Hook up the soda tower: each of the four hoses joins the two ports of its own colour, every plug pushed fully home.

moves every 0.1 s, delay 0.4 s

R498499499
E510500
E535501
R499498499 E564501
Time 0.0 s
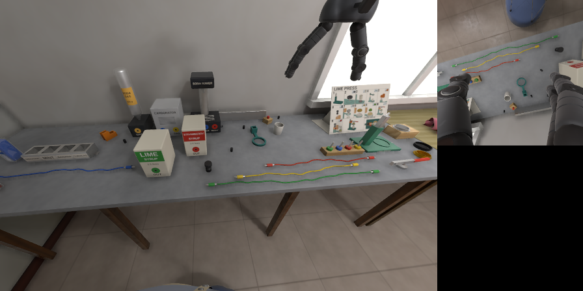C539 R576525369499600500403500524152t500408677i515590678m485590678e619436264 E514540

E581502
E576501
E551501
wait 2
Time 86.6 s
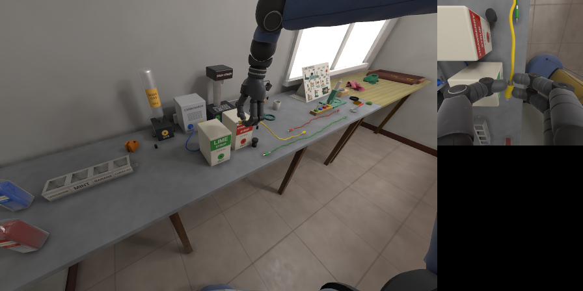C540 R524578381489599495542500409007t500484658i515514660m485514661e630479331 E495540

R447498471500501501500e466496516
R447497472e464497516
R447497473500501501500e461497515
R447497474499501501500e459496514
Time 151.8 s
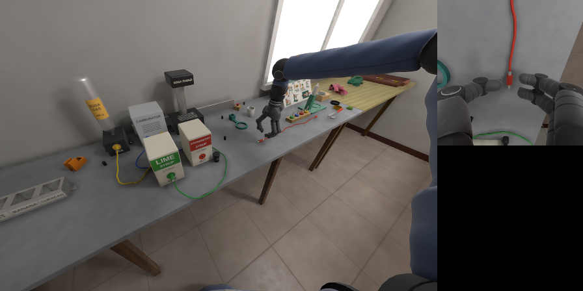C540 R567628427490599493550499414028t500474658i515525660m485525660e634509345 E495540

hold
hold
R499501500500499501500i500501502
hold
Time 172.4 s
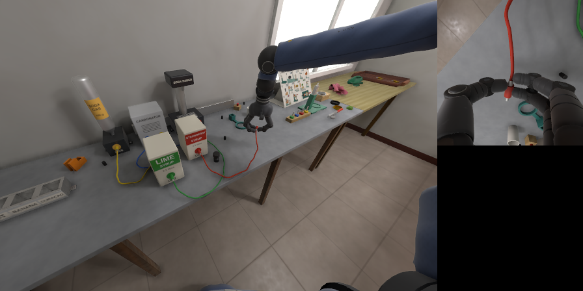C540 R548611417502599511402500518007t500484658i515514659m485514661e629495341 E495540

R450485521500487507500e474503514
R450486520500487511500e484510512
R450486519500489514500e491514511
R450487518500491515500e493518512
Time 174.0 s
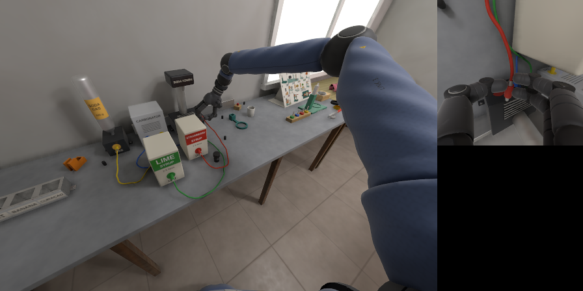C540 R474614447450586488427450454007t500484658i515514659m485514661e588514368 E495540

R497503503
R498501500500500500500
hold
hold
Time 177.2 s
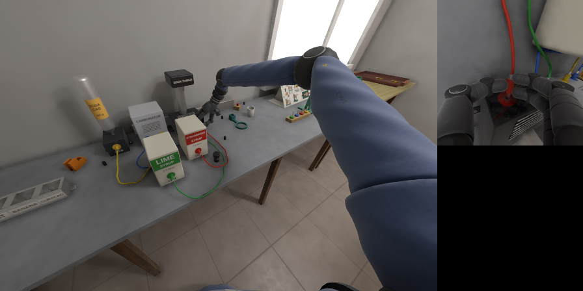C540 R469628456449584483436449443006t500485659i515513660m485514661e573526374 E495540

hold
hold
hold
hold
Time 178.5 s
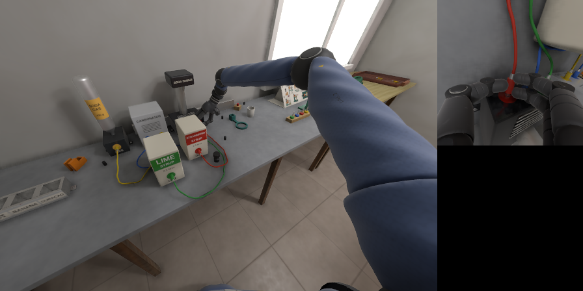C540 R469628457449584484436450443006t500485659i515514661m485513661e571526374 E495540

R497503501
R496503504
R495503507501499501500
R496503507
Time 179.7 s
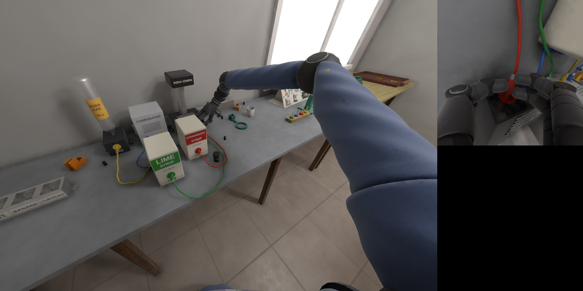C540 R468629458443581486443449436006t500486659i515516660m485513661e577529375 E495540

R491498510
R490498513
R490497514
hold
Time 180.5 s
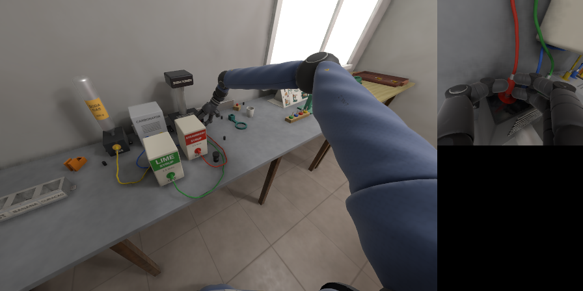C540 R467629458444582488439449439006t500485659i515515660m485513661e576529375 E495540

hold
hold
R497500501498499497500
R498498502495497494500
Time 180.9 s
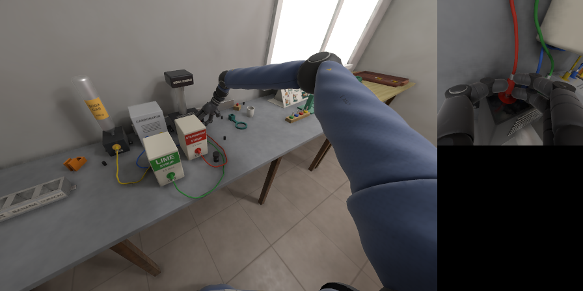C540 R468629457444582487439449439006t500485658i515514659m485513660e578529374 E495540

R498497502493496492500
R498497502492496492500
R499497502493496492500
R499497502494497493500
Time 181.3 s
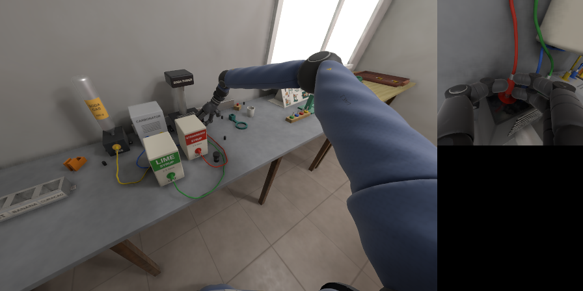C540 R468628457444582487439449439006t500485659i515514660m485513660e576528374 E495540

R499497501497498495500
R499498501
R499498502
R498498502
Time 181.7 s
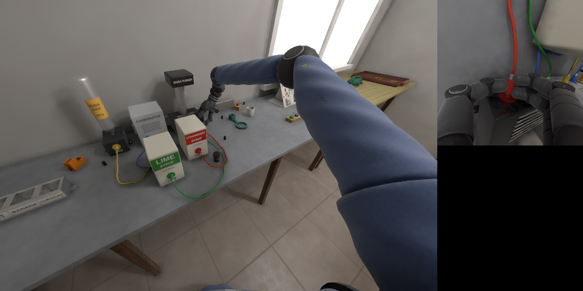C540 R469628457455586474437449441006t500485659i515514660m485513660e558525375 E495540

hold
hold
R498499501t500516490i500486493
Rt500511493i500491495m500490495
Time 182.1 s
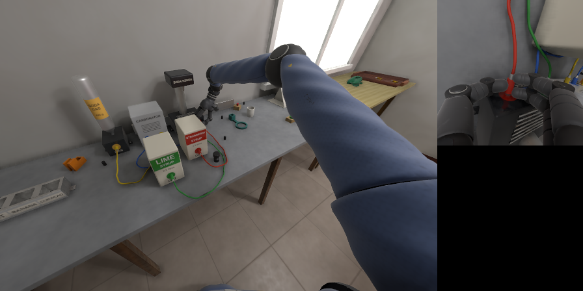C540 R469627457459586471436450441006t500485659i515514660m485513661e550524374 E495540

Rt500500497i500501498m500500498
R499500501t500493499i500507499m500508499
Rt500492500i500508500m500509500
R499499500500501500500t500492501i500507500m500508500
R500500496501503501500t500496501m500506501
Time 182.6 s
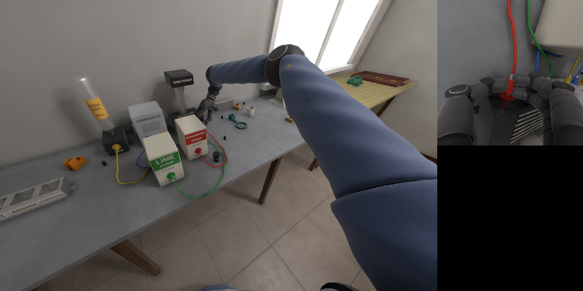C540 R469627458459587471436450441006t500485659i515514660m485513661e550524375 E495540

R501500494503505503500t500499500i500501500m500505501
R502500493504507503500
R502499493504507503500m500499500
R501498495i500499500m500497500
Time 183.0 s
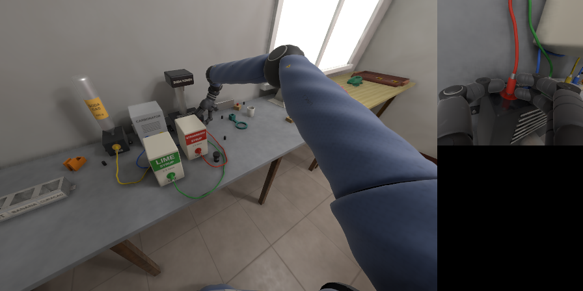C540 R469628458459587472436450441020t500478658i515521660m485520659e550524374 E495540

hold
R498499499500500501500
hold
hold
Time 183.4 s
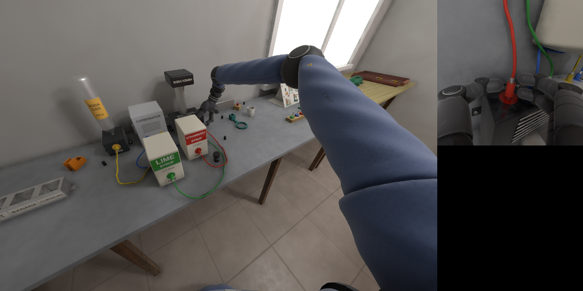C540 R469628456453586480433451445024t500476658i515522660m485524660e566525374 E495540

hold
R499498498
Rt500504500i500495500m500495500
R499498497
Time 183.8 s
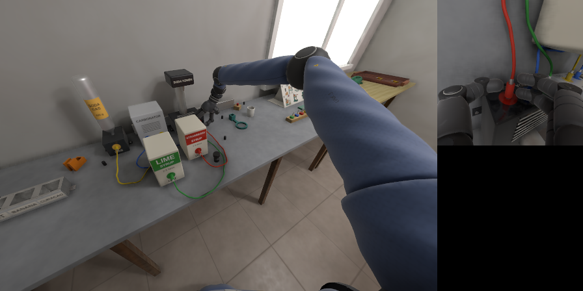C540 R469628456452586481433450445023t500477658i515522660m485522660e568526374 E495540

R500499497t500504500m500495500
Rt500503500i500495500m500495500
Rt500503500i500495500m500495500
R499498499t500503500m500499500
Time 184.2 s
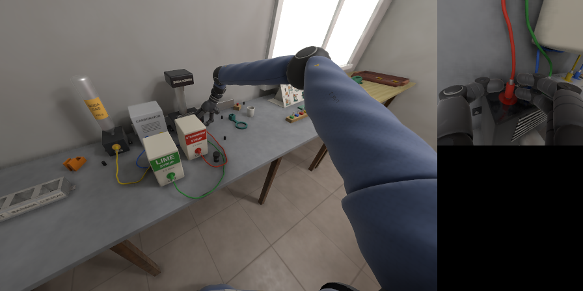C540 R469628456452586481433450445019t500478658i515520660m485520660e568526374 E495540

Rt500499500i500495500
Ri500495500
Ri500494499m500500499
Ri500494499
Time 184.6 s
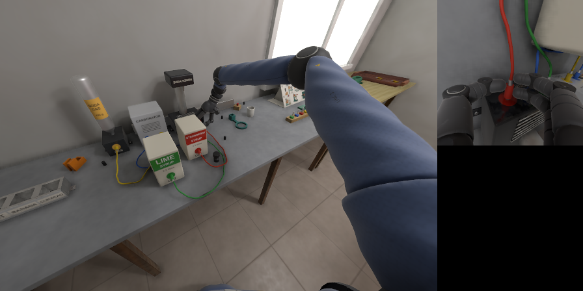C540 R470628455452585481433450445011t500481659i515515660m485515661e569525374 E495540

R498499500i500494499
R497499502i500494499
R496499504t500505498i500497498m500497499
R495499506t500511495i500492495m500492497
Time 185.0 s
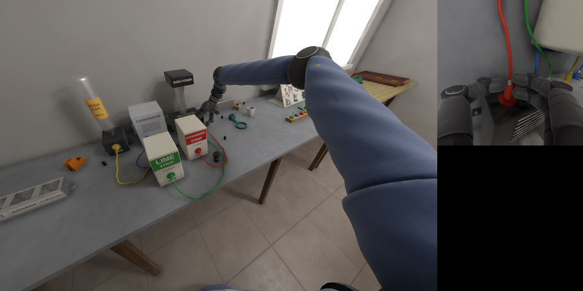C540 R470628455452585481433450445011t500480659i515511661m485515660e569525374 E495540

R496500505t500517491i500487491m500488494
Rt500517491i500485491m500488494
hold
hold
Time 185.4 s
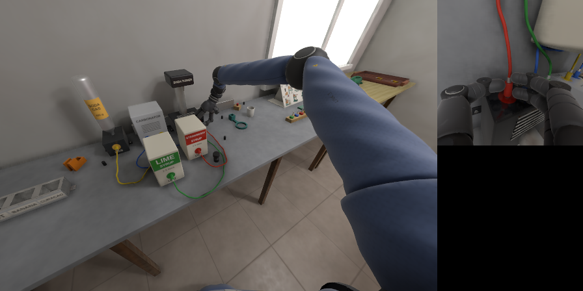C540 R469628457452585481433450445009t500481659i515510661m485514660e567526375 E495540

Rt500513492i500487492m500490495
Rt500506496i500496496m500497498
Rt500497500i500506498m500505500
Rt500494501i500510499m500508501
Rt500493501i500510499m500508501
Rt500495501i500508500m500507501
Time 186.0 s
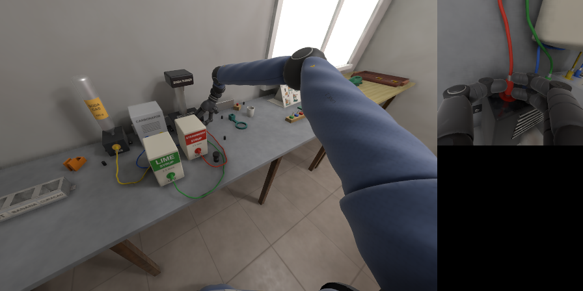C540 R468628457452586481433450445006t500483658i515511661m485513659e566526375 E495540

Rt500498500i500503500m500506501
Rt500501500i500500501m500504501
Rt500501500m500503501
hold
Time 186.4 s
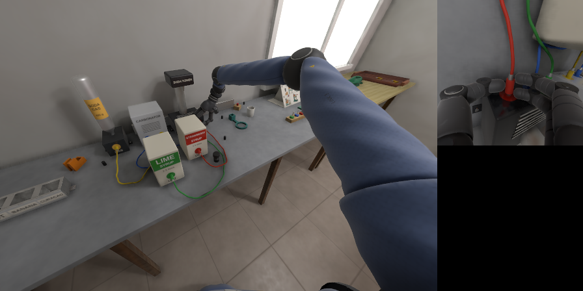C540 R468628458452585481433450445018t500479658i515519660m485518659e566526375 E495540

Ri500499500m500501501
Rm500500501
R500499498
R501499496m500499501
R502499495
R502499494m500498500
R502499495m500498499
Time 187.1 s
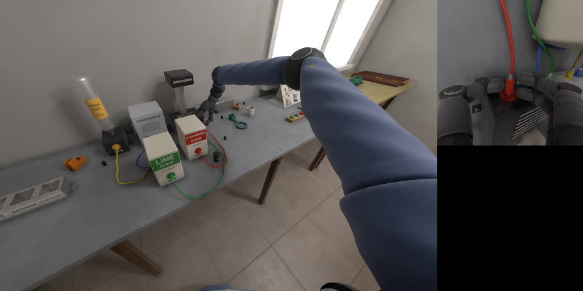C540 R468628458452585481433450445022t500477658i515521660m485523660e566526375 E495540

hold
hold
hold
hold
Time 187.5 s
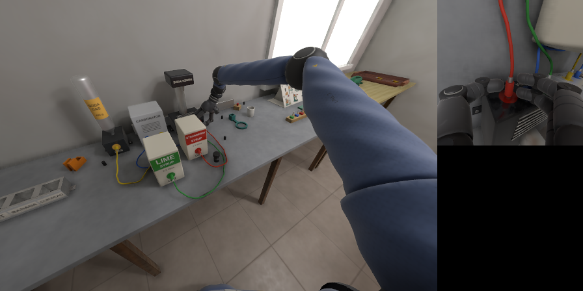C540 R469628456452586481433450445022t500477658i515521660m485522661e568526374 E495540

hold
hold
R499499498
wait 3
R500498498t500504500i500495500m500495500
R501497498
Rt500504500i500495500m500495500
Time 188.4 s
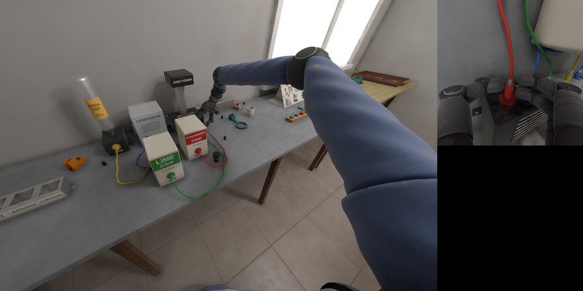C540 R469628455452586481433450445021t500477658i515521660m485521660e568526374 E495540

Rt500503500i500495500m500495500
Rt500498500i500495500m500495500
Ri500495500m500499500
Ri500495500
Ri500495499
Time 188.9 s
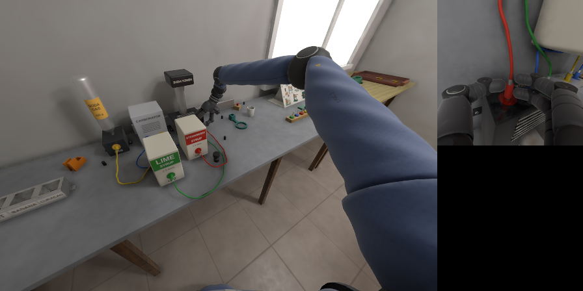C540 R470628455452585481433450445013t500481659i515516660m485516660e569525374 E495540

Ri500494499
Ri500494499
Ri500497499
Rt500508497i500495496m500495497
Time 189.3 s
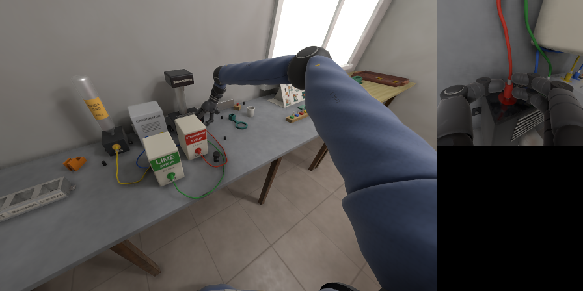C540 R470628455452586481433450445011t500479659i515511661m485515661e569525374 E495540

Rt500514494i500491494m500490495
Rt500517491i500486492m500487493
Ri500486492m500487494
Rt500515492
hold
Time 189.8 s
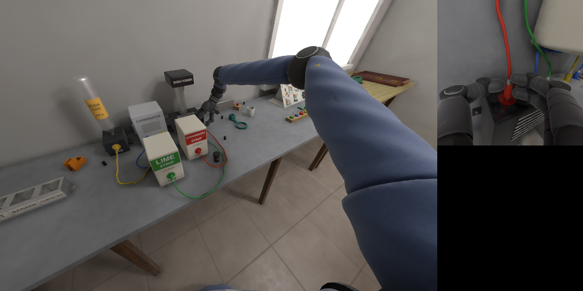C540 R470628455452586481433450445009t500480658i515509661m485514660e569525374 E495540

Rt500515491i500486492
Rt500516491m500487493
R498499500
R498499502
R497499503
R496499503
R496499504
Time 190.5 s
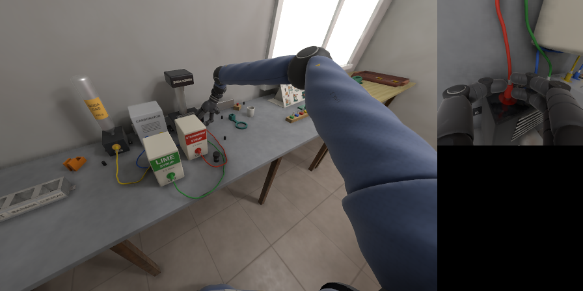C540 R470628455452585481433450445005t500483658i515509661m485513660e569525374 E495540

R495499505
R495499505
R495499505
hold
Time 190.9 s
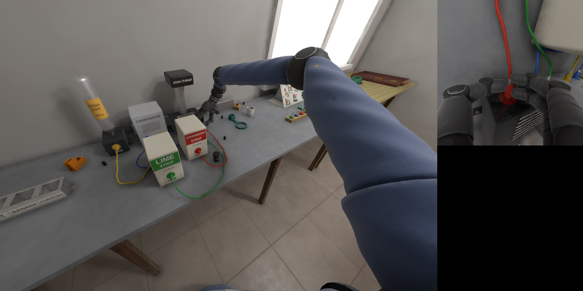C540 R469628456452585481433450445005t500483658i515509661m485513660e568526375 E495540

hold
R496499503499501498500
R497498501497503497500
R497497501496503497500
R496497501497503498500
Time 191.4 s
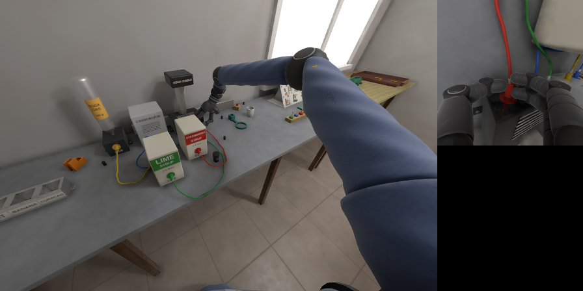C540 R469628457452585481433450445005t500483658i515509661m485513660e567526375 E495540

R496497502498502498500
R497498502
hold
hold
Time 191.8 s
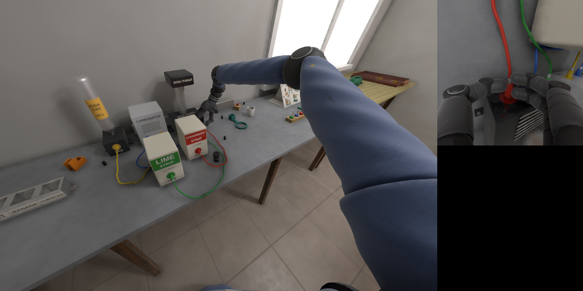C540 R469627456454586479429450450005t500483658i515509661m485513660e565526375 E495540

R498499501
hold
hold
R497499502
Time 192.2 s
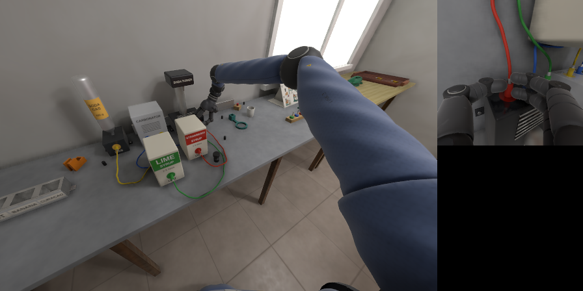C540 R469627457454586479428450452005t500483658i515509661m485513660e563525375 E495540

R497499503
hold
R497499503
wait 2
R498499502t500514492i500487492m500488494
R498500501t500504497i500498496m500498497
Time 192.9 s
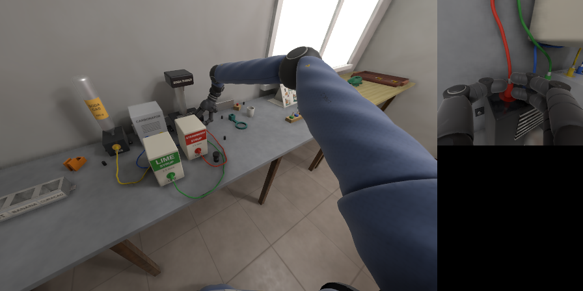C540 R469627457454587479428450452005t500483658i515509661m485513660e562526375 E495540

R498500500t500494502i500511499m500508500
Rt500490501i500511499m500512501
Rt500489501i500515500m500513501
Rt500493500i500509501m500511501
Rt500498499m500508500
R500498499500500500500i500501500
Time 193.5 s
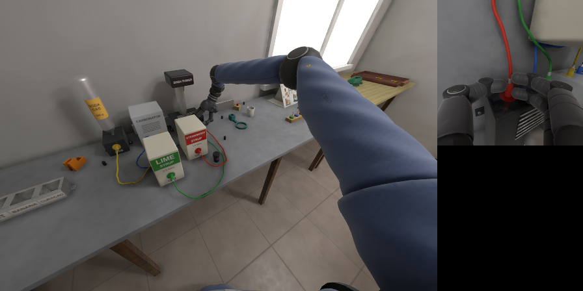C540 R469627457454587479428450452007t500483658i515511660m485514659e562526375 E495540

Rt500501500m500502500
hold
R499498498m500499500
R502493499m500498500
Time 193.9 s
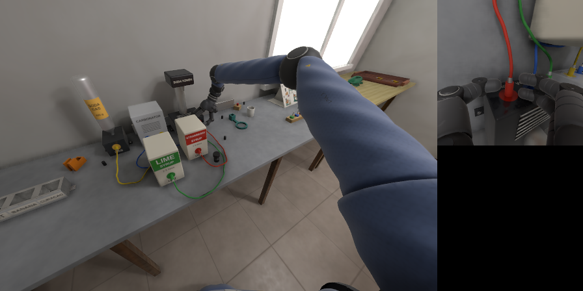C540 R468627457454586479428450451031t500473659i515525660m485527660e562526375 E495540

R506488500m500497500
R510481501m500497500
R514475502
R520464503m500498500
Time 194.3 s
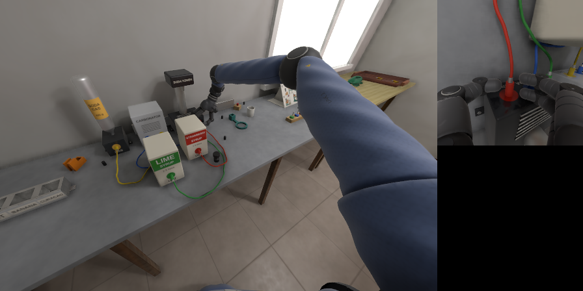C540 R469627457454586479428450451031t500473659i515525660m485529660e563526375 E495540

R525457504
R527452505
R526455504
R520463503
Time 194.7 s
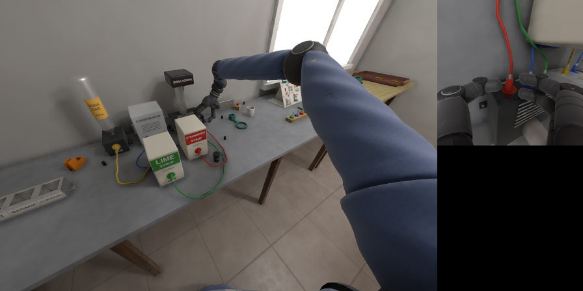C540 R473620458454586479428450451030t500473659i515525660m485526660e565521373 E495540

R513474502
R506487501
hold
R499499498
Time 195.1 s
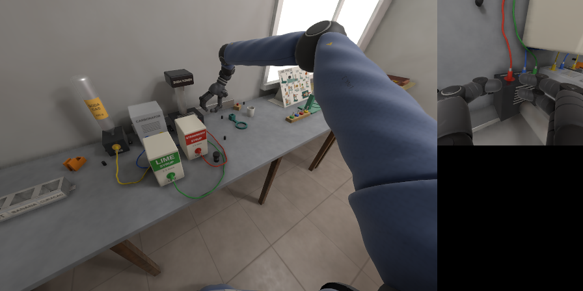C540 R484602460454586479428450451029t500474659i515525660m485525660e569510370 E495540

hold
hold
hold
hold
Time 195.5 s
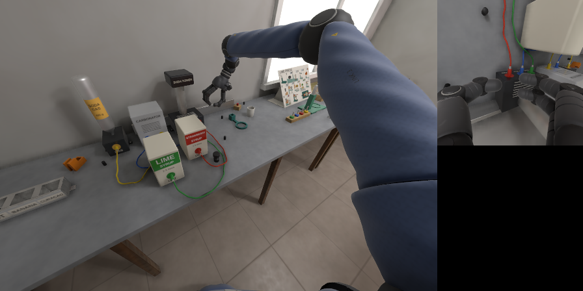C540 R488595461454586479428450451029t500474659i515525660m485525660e569506369 E495540

R499499499
hold
hold
hold
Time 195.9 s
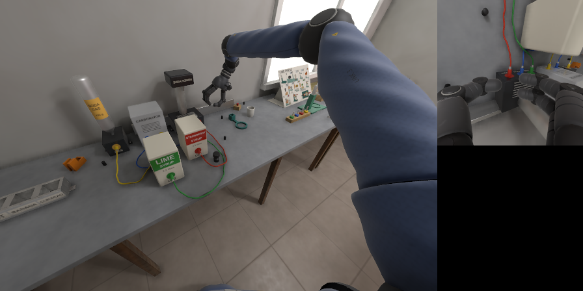C540 R488595461454586479428450451029t500474659i515525660m485525660e569506369 E495540

hold
hold
hold
hold
